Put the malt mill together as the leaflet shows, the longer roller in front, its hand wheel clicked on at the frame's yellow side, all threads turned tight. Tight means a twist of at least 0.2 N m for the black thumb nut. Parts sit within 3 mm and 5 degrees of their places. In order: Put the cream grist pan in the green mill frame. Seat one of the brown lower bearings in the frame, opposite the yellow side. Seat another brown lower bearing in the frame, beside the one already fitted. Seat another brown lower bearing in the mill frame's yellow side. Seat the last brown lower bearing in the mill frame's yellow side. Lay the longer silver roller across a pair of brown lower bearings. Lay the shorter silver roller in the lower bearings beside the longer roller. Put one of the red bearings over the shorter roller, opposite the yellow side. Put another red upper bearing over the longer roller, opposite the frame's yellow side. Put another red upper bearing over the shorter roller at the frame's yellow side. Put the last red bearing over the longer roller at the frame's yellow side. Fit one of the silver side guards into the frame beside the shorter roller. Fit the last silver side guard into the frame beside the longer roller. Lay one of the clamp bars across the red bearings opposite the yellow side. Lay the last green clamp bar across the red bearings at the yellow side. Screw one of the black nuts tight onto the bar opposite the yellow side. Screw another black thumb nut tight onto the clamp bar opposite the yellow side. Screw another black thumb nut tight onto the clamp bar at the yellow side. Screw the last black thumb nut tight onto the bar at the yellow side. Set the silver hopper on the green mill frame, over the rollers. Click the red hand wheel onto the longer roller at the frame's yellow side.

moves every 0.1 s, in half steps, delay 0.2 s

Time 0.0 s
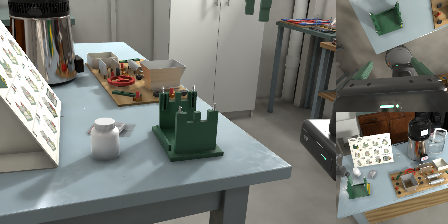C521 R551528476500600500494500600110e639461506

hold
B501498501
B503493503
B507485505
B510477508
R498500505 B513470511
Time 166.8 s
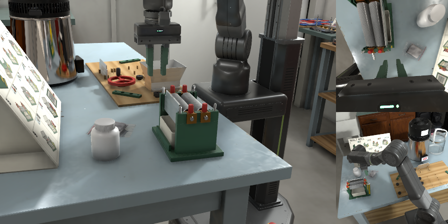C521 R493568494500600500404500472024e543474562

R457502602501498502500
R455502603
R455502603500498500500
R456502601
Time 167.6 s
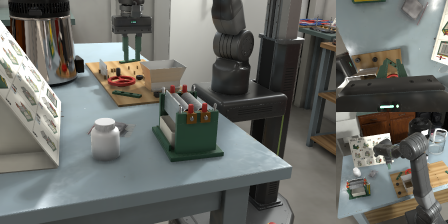C521 R473569538500600500405500469024e540467583

R457502602501498502500
R455504603503498501500
R454502602503498501500
R456502601501498502500
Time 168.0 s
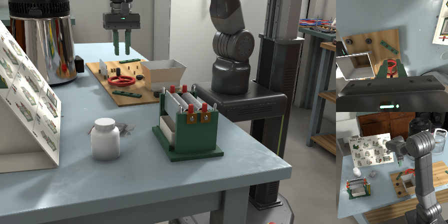C521 R463570560500600499405500468024e538465591

R456502601501498502500
R456504601
R456504601502498499500
R456508601
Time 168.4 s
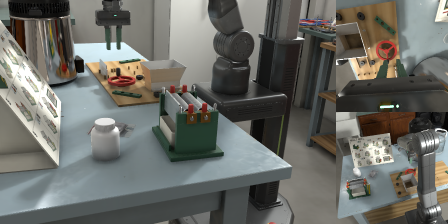C521 R453571582500600500406500466024e534466596

R456518598501498502500
R460532589501498502500
R470548570
R479554544
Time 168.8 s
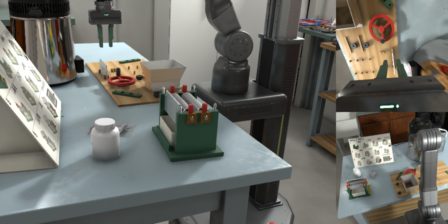C521 R444574604500600499406500465024e525468601

R493544520501498502500
R500528504
R503512501
hold
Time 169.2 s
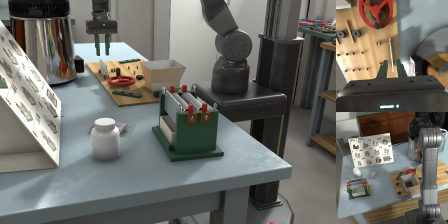C521 R440584612500600500407500464024e516472604

R502498499
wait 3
R503498498
R503498496
hold
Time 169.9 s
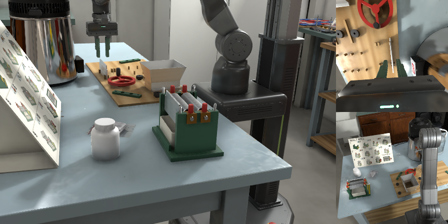C521 R440585612500600500407500464024e515472604

hold
R503500501
hold
R503512501
R503526501
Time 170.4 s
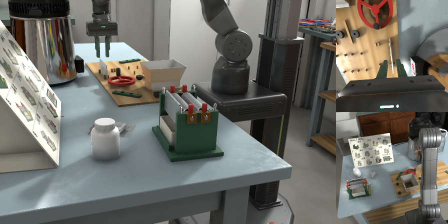C521 R440585612500600500407500464024e515472604

R502532499
R502526499500500500500
R502516499
hold
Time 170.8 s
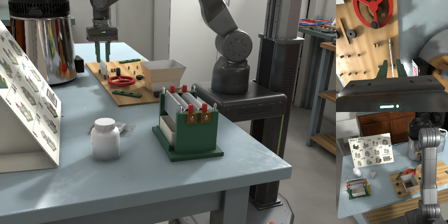C521 R440591612500600500407500464024e513474603

R503500501
R503498501500500500476
hold
hold
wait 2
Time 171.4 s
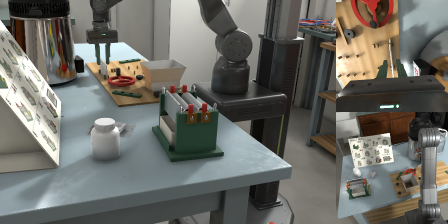C521 R440592612500600500407500464024e511475603

hold
hold
R502484499
R503464498
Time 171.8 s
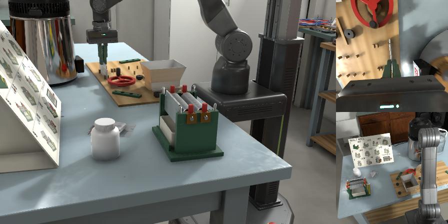C521 R440592612500600500407500464003e511475603

R509440488
R519424476
R533426452500502500500
R545442429
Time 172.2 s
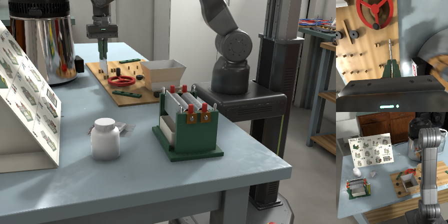C521 R440585611500600500407500464003e516472603

R554460412
R555472407500502500500
R557478406
R557482406499502498500
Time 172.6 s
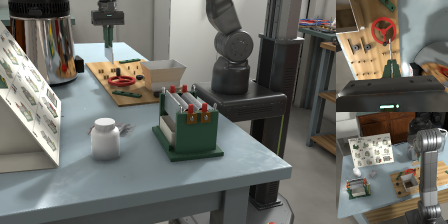C521 R449572597500600500406500465003e529467600

R560484407
R559484405499502498500
R559484405
R557484406498502501500
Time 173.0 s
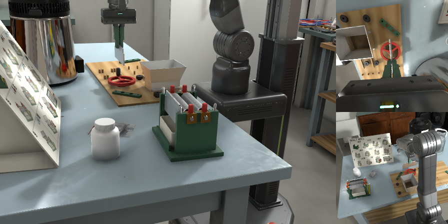C521 R461568576500600501406500466003e539464597

R557484406498502501500
R557484406497502499500
R557484406499502498500
R557484406499502498500
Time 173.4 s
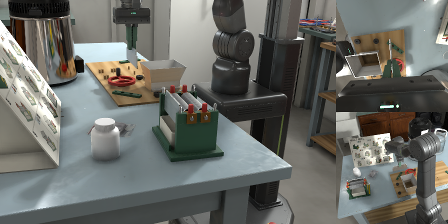C521 R474565555499600501405500467003e546463594

R556484404499502498500
R556484404
R558484403498504501500
R557484406
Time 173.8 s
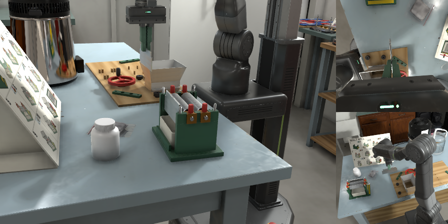C521 R486561535500600501405500469003e549463590

R557484406499502498500
R556484404499502498500
R556484404
R557484406
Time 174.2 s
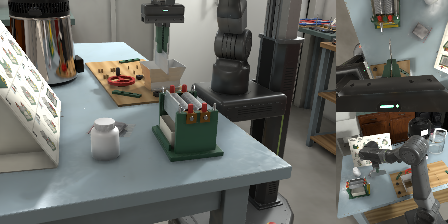C521 R499558514500600501404500471003e551465582

R555484407497502499500
R556486409
R558488408499502498500
R555496410
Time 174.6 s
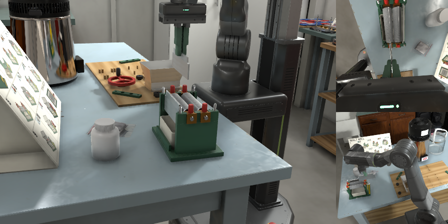C521 R511555493500600500404500472003e552468571

R539524435
R522552465
R509552488
R502538499
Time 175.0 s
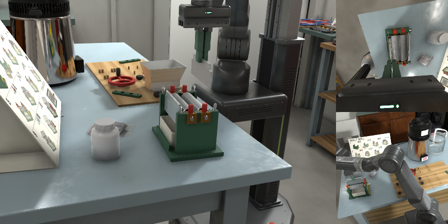C521 R522556474500600501404500473003e554474558

R500520504
hold
hold
hold
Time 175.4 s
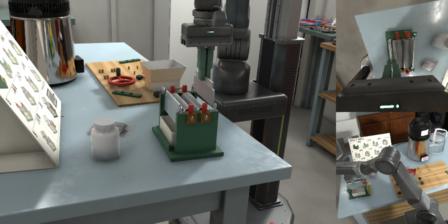C521 R523565473501600500404501473003e554476555

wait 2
R499498503
R498498505
hold
R499498503
hold
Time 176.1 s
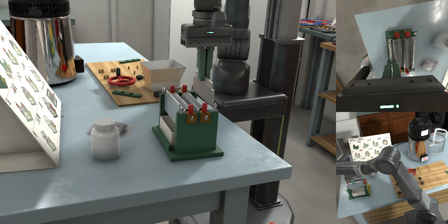C521 R523565473501600500404501473003e554476555

hold
R499500503
R499504503
R499508503499502503500
R501506502
R500502500500500500500
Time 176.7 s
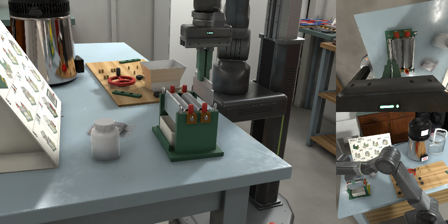C521 R523565473501600500404501473003e554476555

R499500498
R500500500
R502500503
hold
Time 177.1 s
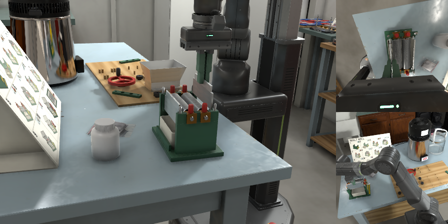C521 R522566473500600500404500473003e554476554

R497500504
hold
R501498502
R503498501
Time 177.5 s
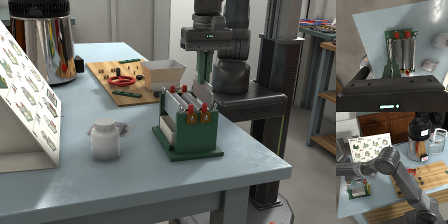C521 R522567473500600500404500473003e554476554

R502498503
R498500505
R499504503
R500508500
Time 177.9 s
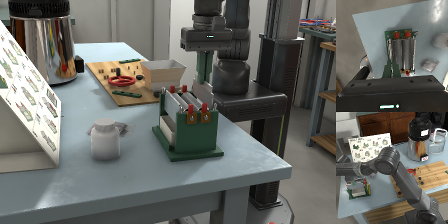C521 R523567473500600500404500473003e554476554

R501508502
R501508502
R501508502
R501510502
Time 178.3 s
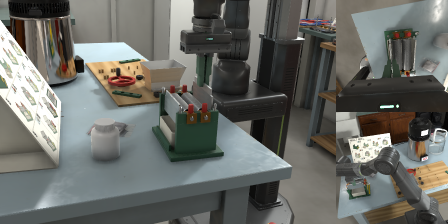C521 R523569473500600500404500473003e554477554

R499508503
R499508503
R499508503
R501508502
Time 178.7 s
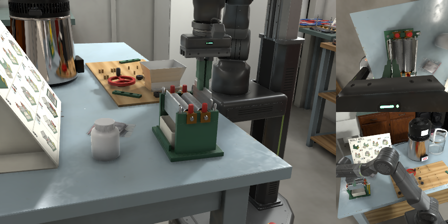C521 R523571473500600500404500473003e554477553

R501508502
R501510502
R499510503
R499508503
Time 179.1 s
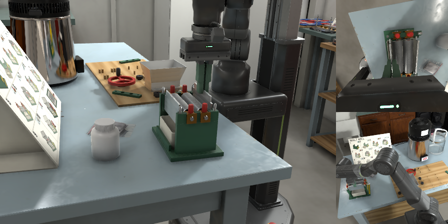C521 R523573473500600500404500473003e554477552

R499506503
R501508502
R501508502
R501506502
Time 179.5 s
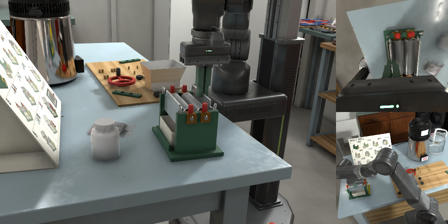C521 R522575473500600500404500473003e553478551

hold
hold
R501498502
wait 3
R499498503500500500511
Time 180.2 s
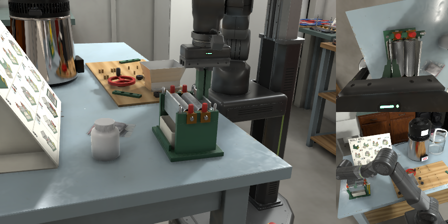C521 R523577473500600500404500473003e553478551

hold
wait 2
R501494502
R501480502
R499466510498500501520
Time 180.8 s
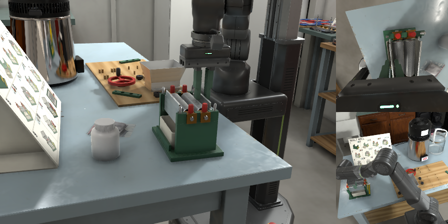C521 R523577473500600500404500473014e553478551

R490458535498504501500
R481462564500508500500
R473478586500512500500
R469496600500514500500
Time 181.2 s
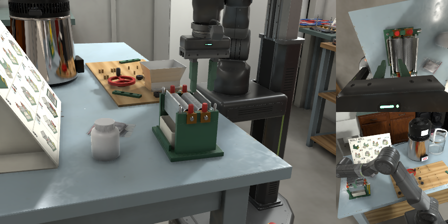C521 R522571476499600500403499475034e554475556

R467504608502514499500
R468506610502514499500
R467506608500516500500
R467506608500518500500
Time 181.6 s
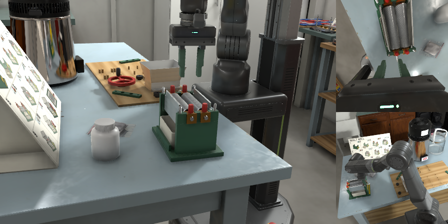C521 R514569499500600500401500485034e553467574

R468506607501518502500
R468508607501518502500
R467508608502518499500
R466506606502518499500
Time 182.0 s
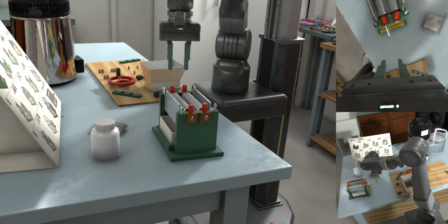C521 R508570519500600499400500497034e554464585

R466506606501518502500
R467508608501520502500
R467508608502520499500
R466506606502520499500
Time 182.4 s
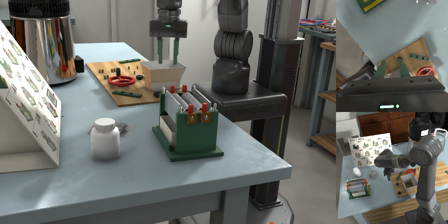C521 R501572543500600499401500511034e556462597

R466506606501520502500
R466508606501520502500
R466508606503520501500
R466508606503520501500
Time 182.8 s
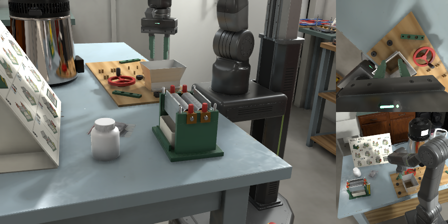C521 R494574566500600499403501526034e558461604

R466508606503520501500
R466508606503520501500
R464508607503520501500
R464506607503520501500
